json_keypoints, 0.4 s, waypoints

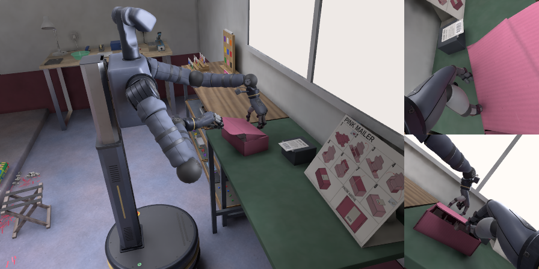R 405 -52 915, 70 13 -70, 69 13 71, 0, tips 14 42 125, 21 52 126, 4 53 125, -13 51 122, -28 53 109. L 613 14 862, -16 21 -96, -43 87 26, 62, tips 14 -8 124, 23 -85 125, 6 -85 125, -10 -40 66, -22 -39 60. Base. Camera 55 -1359 1601, 18 86 -47, 97 -23 -6
{"right": {"points": [320.9, -67.5, 998.7, 398.4, -53.4, 907.6, 412.1, -50.8, 921.9], "thumb": [14.5, 42.5, 124.7], "index": [21.3, 52.0, 126.2], "middle": [3.9, 53.0, 125.2], "ring": [-12.5, 51.0, 121.6], "little": [-27.7, 53.1, 109.2]}, "left": {"points": [631.6, -11.1, 978.1, 595.0, 49.5, 872.9, 630.2, -21.7, 851.7], "thumb": [14.1, -7.6, 124.0], "index": [23.2, -84.8, 125.3], "middle": [6.4, -84.8, 125.0], "ring": [-10.0, -40.2, 65.8], "little": [-21.6, -39.3, 59.7]}, "base": [0.0, 0.0, 0.000]}

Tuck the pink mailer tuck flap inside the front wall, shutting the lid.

{"right": {"points": [332.0, -69.1, 991.7, 409.2, -53.9, 900.6, 423.0, -51.2, 914.9], "thumb": [15.4, 46.1, 123.6], "index": [20.3, 48.2, 124.2], "middle": [4.0, 52.9, 125.1], "ring": [-13.0, 50.8, 121.5], "little": [-27.6, 53.6, 109.3]}, "left": {"points": [631.1, -10.2, 968.3, 594.6, 49.3, 862.9, 628.8, -19.8, 842.2], "thumb": [15.2, -9.8, 124.3], "index": [23.3, -85.1, 125.3], "ring": [-10.1, -41.0, 65.7], "little": [-21.7, -39.5, 59.1]}, "base": [-0.1, 0.0, 0.000]}
